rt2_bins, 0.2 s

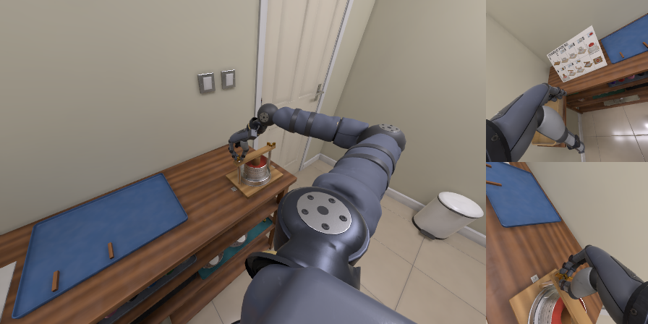R 396 -529 1030, 0 0 -100, 99 16 0, 9, tips 15 33 124, 24 56 126, 6 57 125, -10 43 56, -22 42 51. L 310 461 1235, 0 0 -100, -100 0 0, 96, tips 15 12 123, 21 -106 124, 4 -106 125, -13 -107 122, -28 -104 102. Base. Head -59 39. Camera 95 -73 1440, 41 -67 -63, -85 -52 0

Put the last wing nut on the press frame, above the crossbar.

0 128 128 126 128 128 128 255 128 128 128 128 128 128 128 128 128 128 128 128 128 128 128 128 128 128 128 128 128 0 128 128 128 128 128 128 128 128 128 128 128 128 128 128 128 128 128 128 128 128
